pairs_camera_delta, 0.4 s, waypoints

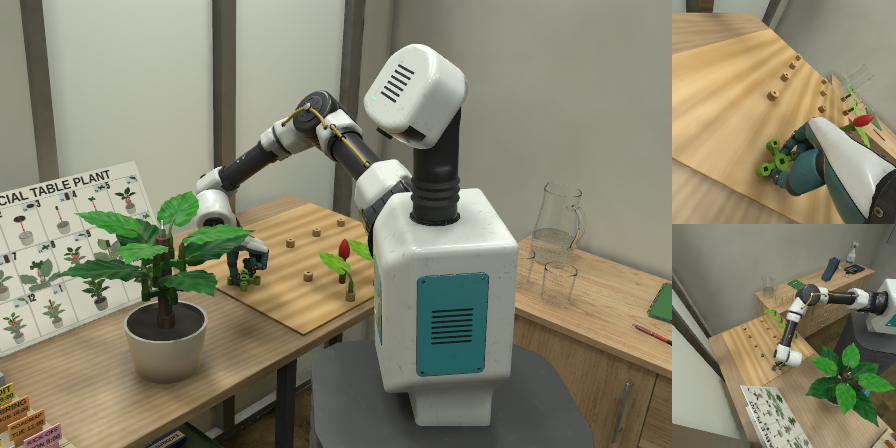R -210 123 1683, -6 92 40, 66 -26 70, 10, tips 15 29 124, 16 63 125, 7 44 72, -10 40 64, -21 40 58. Base. Camera 823, 6 -91 -40

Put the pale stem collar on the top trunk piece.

position x=+1 y=-17 z=-8 grip=-10 thumb thumb_x=+2 thumb_y=+23 thumb_z=-8 index index_x=+4 index_y=-22 index_z=-9 middle middle_x=+0 middle_y=+0 middle_z=-4 ring ring_x=+0 ring_y=+0 ring_z=-4 little little_x=+1 little_y=+1 little_z=-3 | base forward=+0 left=+0 turn_left=+0.0
